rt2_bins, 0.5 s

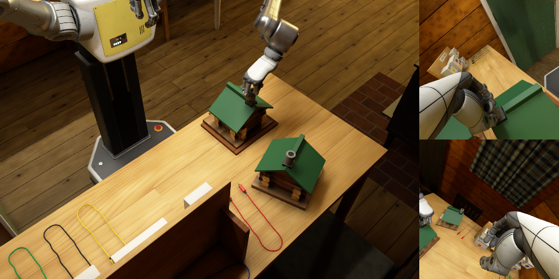R 466 -118 582, 0 0 -100, 100 1 0, 27, tips 15 29 134, 25 72 135, 7 72 135, -11 44 71. L 600 194 208, -1 -1 -100, -1 100 0, 17, tips 16 -33 134, 26 -65 135, 6 -67 135, -11 -46 60. Base. Camera 1281 -606 1194, -48 42 -77, 66 75 0

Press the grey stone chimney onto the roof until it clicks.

0 128 128 128 128 128 128 188 128 128 128 128 128 128 128 128 128 128 128 128 128 128 124 128 128 128 249 127 134 131 128 125 129 128 126 129 128 128 128 128 128 128
